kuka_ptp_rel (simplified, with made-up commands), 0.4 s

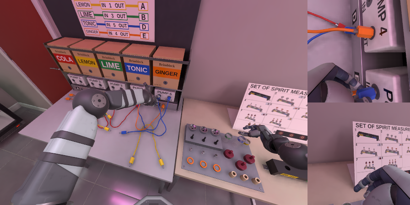R joints 139 112 65 137 75 29 -3, 409 -414 191, 52 37 -77, 57 -82 -1, 17, tips 13 19 105, 13 59 105, 6 36 62, -8 34 56. L joints 109 -3 38 67 23 1 114, 698 -31 131, 70 -66 -26, -13 -48 87, 4, tips 12 -29 104, 12 -54 106, 5 -37 58, -8 -35 52. Torso joints 814. Base. Head 0 45. Camera 136 -2 649, 71 0 -71, 0 -100 0

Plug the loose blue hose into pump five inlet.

R: PTP_REL {A1 -0.01, A2 -0.07, A3 0.07, A4 0.13, A5 0.13, A6 0.00, A7 0.21}
L: PTP_REL {A1 -0.05, A2 0.76, A3 -0.16, A4 1.83, A5 -0.40, A6 1.50, A7 0.06}
L: GRIP(15.4)
L: SET_thumb({thumb_x -2.1, thumb_y 25.8, thumb_z 6.5})
L: SET_index({index_x -4.5, index_y -29.2, index_z 8.1})
L: SET_middle({middle_x 0.1, middle_y 0.0, middle_z 2.2})
L: SET_ring({ring_x 0.0, ring_y 1.0, ring_z 3.1})
SET_base({forward 0.3, left -0.1, turn_left -0.04})
